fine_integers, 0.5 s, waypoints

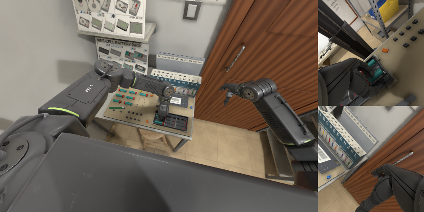R 527 -264 214, 0 0 -100, 99 14 0, 81, tips 13 -10 103, 18 89 104, 3 89 105, -11 90 102, -24 88 86. L 433 64 52, 24 0 -97, 97 -1 24, 29, tips 13 -19 104, 19 -60 105, 5 -60 105, -8 -34 55, -18 -33 50. Base. Head 12 60. Camera 119 12 695, 49 11 -87, 21 -98 0
52739,-26371,21372,20554,23736,-8,8060,1256,-1028,10332,1773,8899,10427,333,8948,10526,-1053,8990,10218,-2365,8784,8576,43259,6351,5169,21011,20787,2603,2897,1262,-1871,10449,1947,-6019,10498,541,-6038,10493,-797,-3362,5500,-1794,-3293,5005,0,0,0,2107,10461

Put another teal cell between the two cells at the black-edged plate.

52651,-26354,21466,20549,23724,-13,8060,1253,-1026,10332,1776,8898,10428,330,8947,10526,-1056,8989,10218,-2368,8783,8577,44291,13198,6526,10683,26861,6653,3247,1271,-1693,10446,1947,-6219,10498,488,-6154,10492,-801,-3382,5450,-1778,-3287,4942,6,-1,0,2098,10459
